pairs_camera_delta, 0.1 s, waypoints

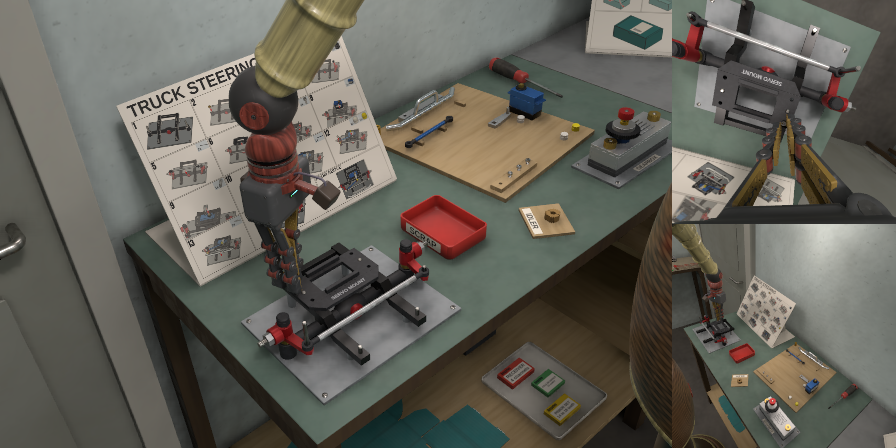R -66 72 1005, 7 79 61, -51 56 -66, 8. Base. Camera 1621, -7 -79 -61

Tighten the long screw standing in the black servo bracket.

position x=+2 y=-2 z=+1 rotation rx=+2.2 ry=+24.9 rz=+18.9 grip=-1 | base forward=+1 left=+0 turn_left=+0.0
